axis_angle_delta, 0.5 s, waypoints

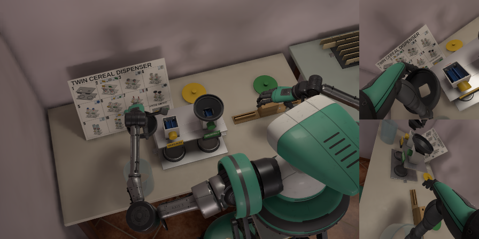R 380 -117 972, -2 0 -100, 56 83 -1, 96, tips 15 -30 113, 22 123 113, 4 124 115, -13 124 110, -29 118 91. L 446 425 1029, -4 -7 -100, -100 2 4, 96, tips 15 19 120, 22 -110 122, 4 -111 123, -12 -108 121, -28 -101 104. Base. Camera -394 487 2464, 49 -12 -86, -28 -96 -2

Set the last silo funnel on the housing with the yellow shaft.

right position: 0.0 0.0 0.0; thumb: 0.0 0.0 0.0; index: 0.0 0.0 0.0; middle: 0.0 0.0 0.0; ring: 0.0 -0.1 0.0; little: 0.0 0.1 -0.1
left position: 0.4 -10.3 3.5; rotation: -0.90 0.34 -0.27 3.0; thumb: -0.3 -1.6 0.3; index: -0.2 1.4 0.4; middle: 0.2 0.8 0.1; ring: 0.1 0.6 0.1
base: 0.0 0.0 0.0
